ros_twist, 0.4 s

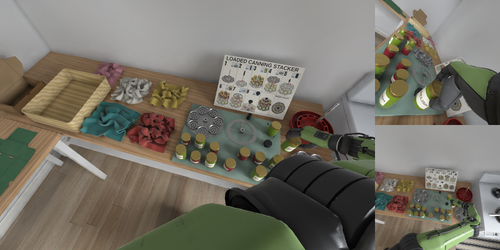R 233 -614 171, 31 -5 -95, 88 40 26, 45, tips 15 16 124, 24 77 126, 7 77 125, -10 43 56. Base. Head -25 57. Camera 113 -31 853, 49 -23 -84, -42 -91 0

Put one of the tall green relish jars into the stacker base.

twist: {linear: {x: -0.151, y: -0.071, z: 0.050}, angular: {x: 0.05, y: 0.08, z: 0.02}}
gripper: {position: 0.030}
thumb: {thumb_x: 0.000, thumb_y: 0.000, thumb_z: 0.000}
index: {index_x: 0.000, index_y: 0.000, index_z: 0.000}
middle: {middle_x: 0.000, middle_y: 0.000, middle_z: 0.000}
ring: {ring_x: 0.000, ring_y: 0.000, ring_z: 0.000}
cmd_vel: {linear: {x: 0.000, y: 0.000}, angular: {z: 0.000}}
head: {pan: 0.00, tilt: 0.00}
